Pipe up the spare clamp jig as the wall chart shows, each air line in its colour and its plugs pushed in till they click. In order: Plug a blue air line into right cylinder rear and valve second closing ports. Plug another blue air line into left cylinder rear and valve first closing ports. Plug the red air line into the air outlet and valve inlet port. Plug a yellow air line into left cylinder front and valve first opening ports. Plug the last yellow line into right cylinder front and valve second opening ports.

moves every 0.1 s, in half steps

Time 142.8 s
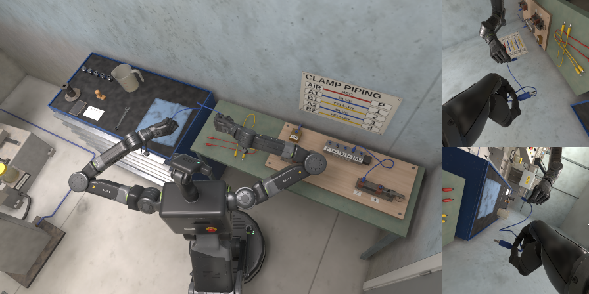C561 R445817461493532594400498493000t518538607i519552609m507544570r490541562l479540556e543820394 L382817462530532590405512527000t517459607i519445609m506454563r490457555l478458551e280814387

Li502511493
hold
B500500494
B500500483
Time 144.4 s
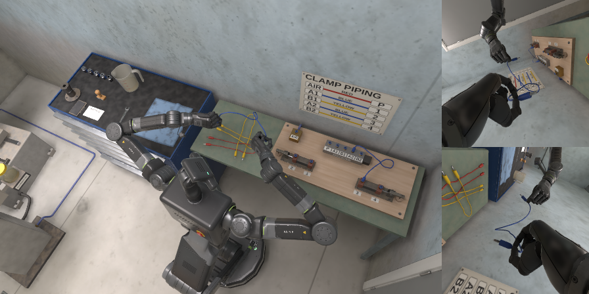C561 R496817427544532584412498547000t518538607i519552609m506544570r490540563l479540556e543820319 L444817462573532560434512574000t518459607i520445609m506454563r490457555l478458551e317814452

Li501513492 B501500448
Li503513491 B500500459
Lt503485490 B500500470
Li503514491 B500500483
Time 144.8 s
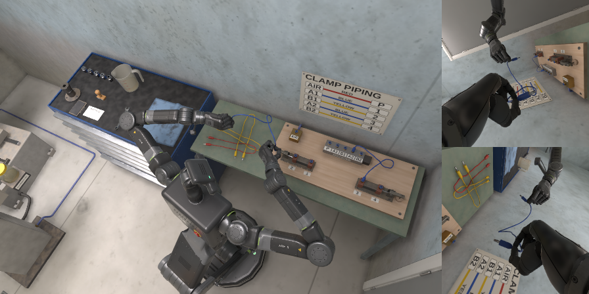C561 R504817417554532578418498558000t518538607i519552609m506544570r490540563l479540556e538820302 L457817457580533551443512581000t517459607i519445609m506454563r490457555l478458551e331814464

hold
hold
hold
hold
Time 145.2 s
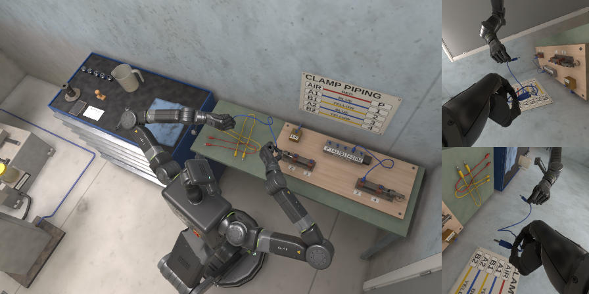C561 R505817415555532577419498559000t518538607i519552609m506544570r490540563l479540556e537820301 L458817456581532549445512582000t517459607i519445609m506454563r490457555l478458551e332814465

Li503514490
Lt503484489i503515490
R506500501 L508500497
R519500506 L520500494t503483488i503516489
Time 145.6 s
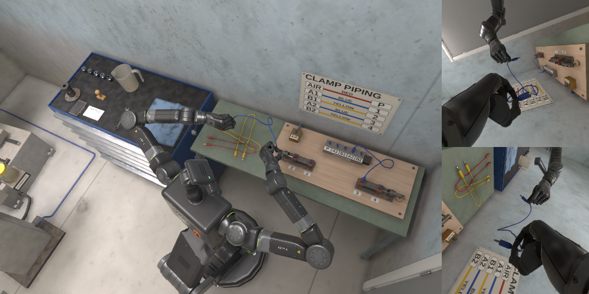C561 R506817415555532577419498559000t518538607i519552609m506544570r490540563l479540556e537820301 L459817456581532549445512582000t517459607i519445609m506454563r490457555l478458551e332814465

R537502512 L541502488
R554506519 L562504480
R571508525 L582508472t503482487i503517488e589458527
R583508530500502502500 L595508467498502498500t503481486e611488541
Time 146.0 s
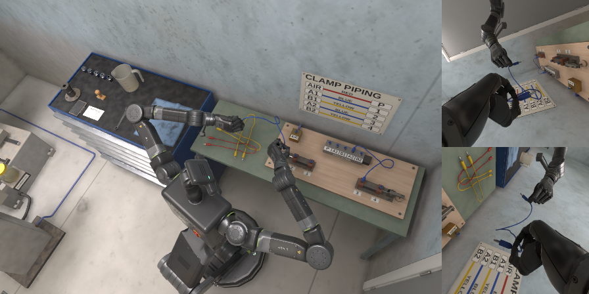C561 R514818418555532577419498559000t518538607i519552609m506544570r490540563l479540556e537823300 L469818453581533549445512582000t517459607i519446609m506454563r490457555l478458551e345805469

R589510531 L601510466t504479485i504519486e621506542
R591514531 L601510468t504477483i504521484
R591520529 L601512466498500496500i505521484
R589522527502502500500 L599516466
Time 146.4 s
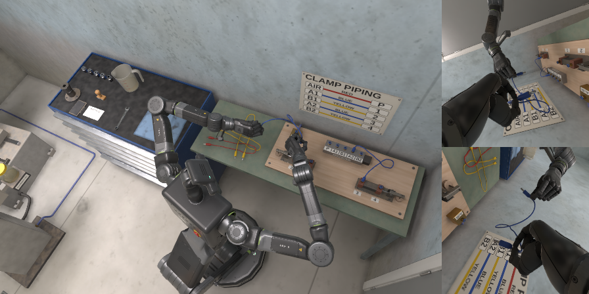C561 R536822426556533576420497560000t518538607i519552609m506544570r490540563l479540556e538825303 L493821445581533548446514583000t517458607i519446609m506454563r490457555l478458551e371806476

R587526526 L597524466500502498500
R587530524 L595526467
R587532522e506516522 L595530467500500498500
R585534522 L595530467
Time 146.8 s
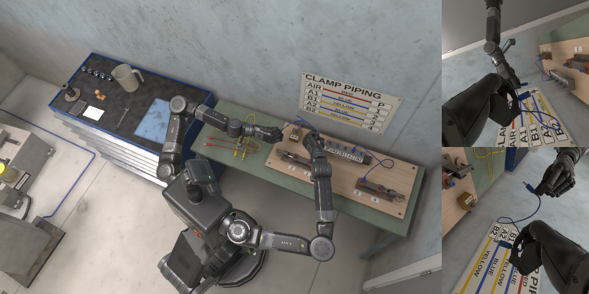C561 R556829432556533576420497560000t518538607i519552609m506544570r490540563l479540556e540830308 L515827438582533547446515583000t517458607i519446609m506454563r490457555l478458551e396812476

R581536522 L595530469500500498500
R577544525 L595532469
R571548527 L592536471t504477482
R561556526 L584542472500500498500
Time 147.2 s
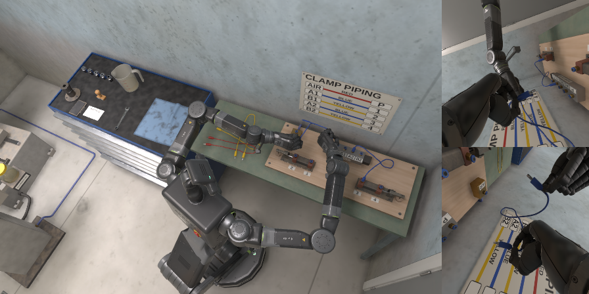C561 R573838437556533576420497560000t518538607i519552609m506544570r490540563l479540556e541836316 L537834431582533547447516583000t517458607i519446609m506454563r490457555l478458551e417819469

R549562525 L572556475
R541568526500502498500t500507496i502493495r500500499e500536536 L560570480
R530570523i502492495m500500499e499536534 L545578486e543568472
R522566518t500508496i501492494m500500498r500501498l500500499e497538528 L529580491
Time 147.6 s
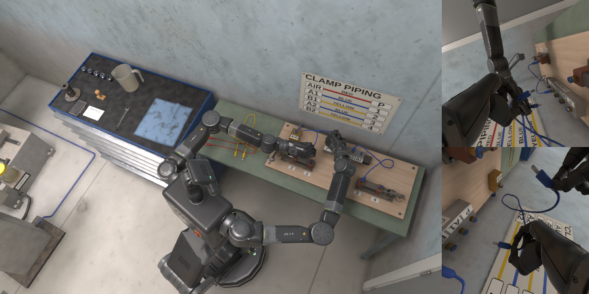C561 R583853443557533576421497561000t520538607i522551609m506544570r490540562l479540556e541844324 L551849427582533547447516583000t517458607i519446609m506454563r490457555l478458551e430832462

R511554513t499509495i499492494m501500497r500501498l500501498e494534521 L516568494
R505542508t500509495m500500497r500500497e495526515 L508556497
R500528504t501509496i499493496m500500497r499500497l500501498e497516510 L502536498
R498516500t502509495i502491494m500501498r499501498l500500498 L498522500
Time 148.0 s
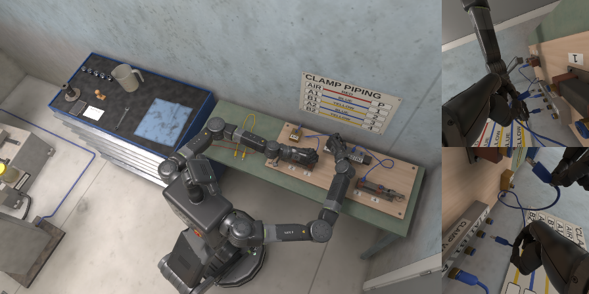C561 R585864445557533576421497561000t517540606i519549607m506544567r490541559l479541554e541850328 L554862426582533547447516583000t517458607i519446609m506454563r490457555l478458551e432844460

R496506498t502510495 L496508500
Rt502511494i502490493
R498498500
Rt503512493i503489492l500500501
